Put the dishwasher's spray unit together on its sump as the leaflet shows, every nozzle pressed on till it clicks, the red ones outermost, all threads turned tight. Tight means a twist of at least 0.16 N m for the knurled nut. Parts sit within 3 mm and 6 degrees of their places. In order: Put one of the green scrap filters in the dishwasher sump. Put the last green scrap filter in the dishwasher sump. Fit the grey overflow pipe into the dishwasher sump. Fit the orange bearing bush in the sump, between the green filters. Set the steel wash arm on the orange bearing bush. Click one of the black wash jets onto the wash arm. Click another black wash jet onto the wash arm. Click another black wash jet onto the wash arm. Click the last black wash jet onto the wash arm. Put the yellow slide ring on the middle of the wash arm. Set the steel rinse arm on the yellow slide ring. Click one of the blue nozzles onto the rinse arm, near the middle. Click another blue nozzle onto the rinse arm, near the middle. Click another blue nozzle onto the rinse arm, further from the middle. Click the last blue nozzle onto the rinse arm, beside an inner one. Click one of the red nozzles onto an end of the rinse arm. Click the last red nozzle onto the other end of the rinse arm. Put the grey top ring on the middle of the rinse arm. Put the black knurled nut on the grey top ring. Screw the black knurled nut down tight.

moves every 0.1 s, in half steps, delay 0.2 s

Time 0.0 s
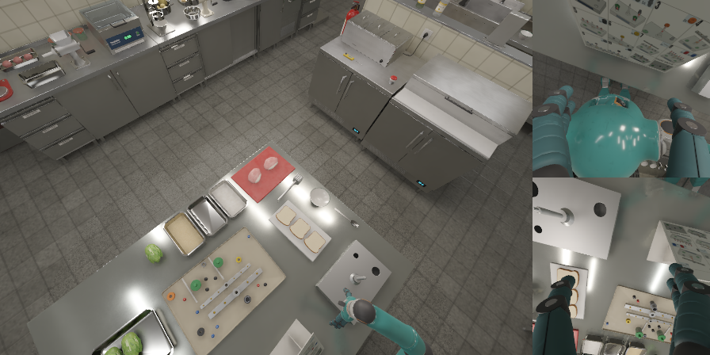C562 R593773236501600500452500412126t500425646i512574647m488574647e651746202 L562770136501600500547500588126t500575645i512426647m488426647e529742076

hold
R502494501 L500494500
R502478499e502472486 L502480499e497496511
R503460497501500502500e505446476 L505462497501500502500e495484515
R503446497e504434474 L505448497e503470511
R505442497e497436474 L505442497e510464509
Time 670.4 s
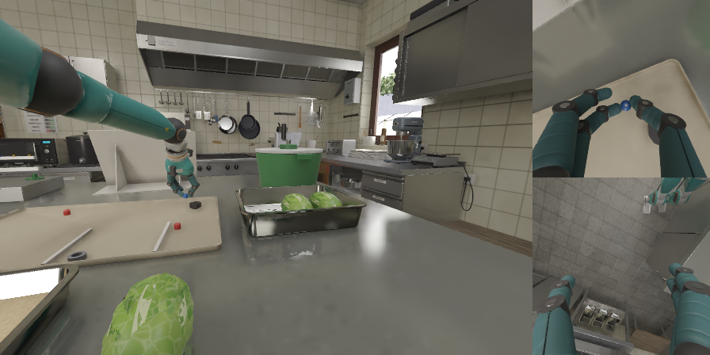C511 R629447194499600499430500571126t500425646i512574647m488574647e572414153 L428545433489586550596521484016t500521648i512479647m488494645e418480333

Lm500505498
hold
hold
L510482490
L520466476
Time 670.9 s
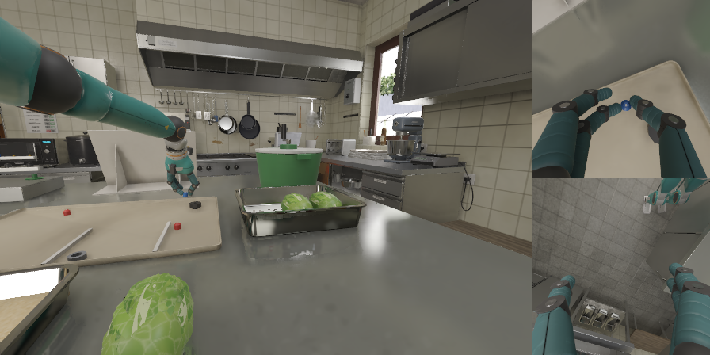C511 R629447194499600499430500571126t500425646i512574647m488574647e572414153 L428544433489586550596521484017t500521648i512479647m488494646e418480333

L534470452
L548488430
L556506422500500500500
L558518422
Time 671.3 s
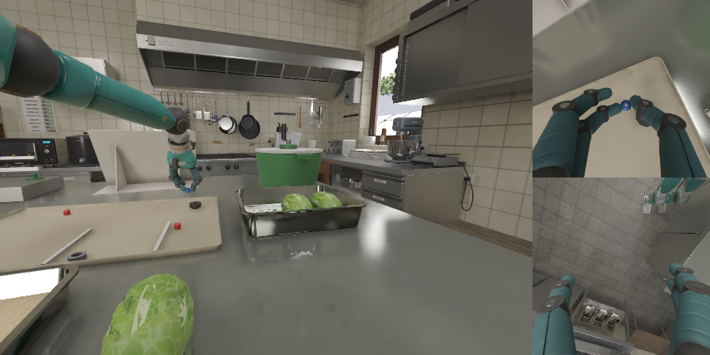C511 R629447194499600499430500571126t500425646i512574647m488574647e572414153 L434540426489586550596521484017t500521648i512479647m488494646e412474330

L556530424500500500500
L550534432
L534540452e502504502
L518540474e508508506
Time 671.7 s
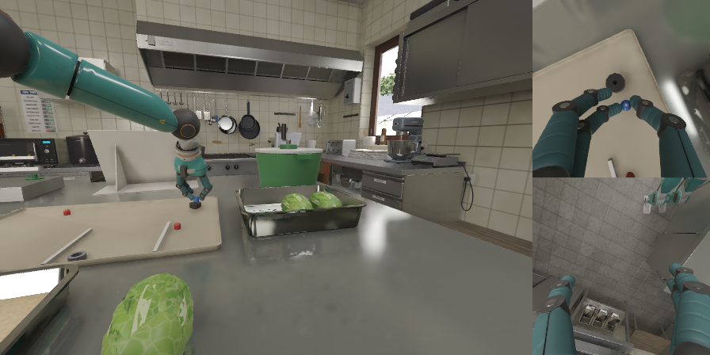C511 R629447194499600499430500571126t500425646i512574647m488574647e572414153 L446544409489586551596521484017t500521648i512479647m488494646e406468327

L508530492
L502518498
L500508500
hold
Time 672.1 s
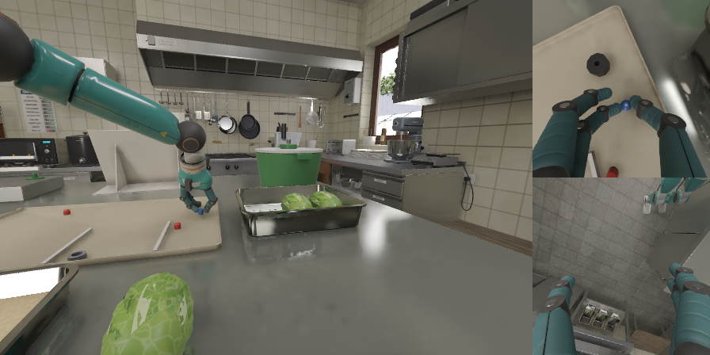C511 R629447194499600499430500571126t500425646i512574647m488574647e572414153 L449551404490586550597521484017t500521648i512479647m488494646e407469327

hold
Lt500497499m500499500
Lt500499500m500500499
Lt500501500i500499500m500499500
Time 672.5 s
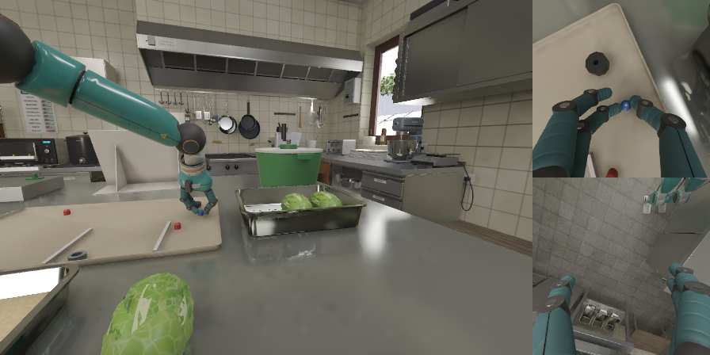C511 R629447194499600499430500571126t500425646i512574647m488574647e572414153 L449552404490586550597521484017t500521648i512479647m488494646e407470328

Lt500503500i500497500m500499500
Lt500504500i500496500m500498500
Lt500505500i500495500m500496500
Lt500506498i500495500m500488500
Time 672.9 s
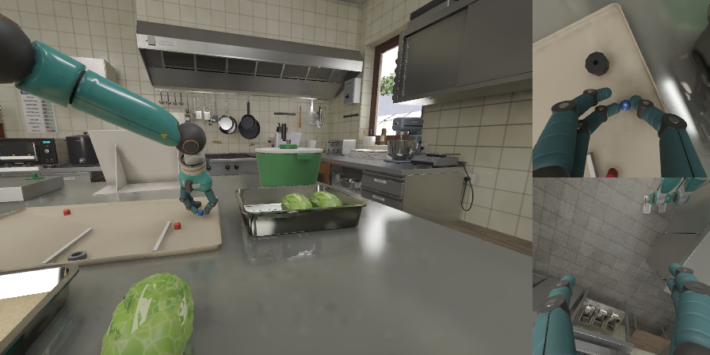C511 R629447194499600499430500571126t500425646i512574647m488574647e572414153 L449552404490586550597521484019t500521648i512479647m488492646e407470328

Lt500504498i500498500
Lt500501497i500502500m500491501
Lt500498499i500505500
Lt500497500
